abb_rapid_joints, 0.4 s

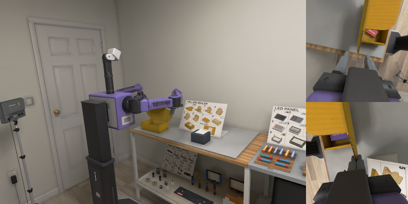R joints 88 40 92 74 -50 -91 -29, 617 -174 182, 6 34 -94, 100 -4 6, 6. L joints 87 36 102 69 -48 -103 -28, 626 176 219, 4 -34 -94, -100 4 -5, 50. Torso joints 804. Base. Camera -849 -1162 655, 75 63 -20, 63 -78 -6
T_ROB_R: MoveAbsJ [88.3,40.1,92.2,74.5,-49.8,-91.3,-28.7], vmax, fine, tool0;
T_ROB_R: g_MoveTo 6.2;
T_ROB_L: MoveAbsJ [86.5,36.4,102.0,68.6,-48.0,-103.4,-28.4], vmax, fine, tool0;
T_ROB_L: g_MoveTo 49.9;
Set_torso [804.1];
Set_base [0.0,0.0,0.0];

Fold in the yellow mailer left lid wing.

T_ROB_R: MoveAbsJ [88.3,40.0,92.2,74.3,-49.8,-91.3,-28.8], vmax, fine, tool0;
T_ROB_R: g_MoveTo 2.3;
T_ROB_L: MoveAbsJ [83.3,36.5,100.7,70.9,-52.9,-96.5,-30.5], vmax, fine, tool0;
T_ROB_L: g_MoveTo 35.6;
Set_base [0.2,0.0,0.0];
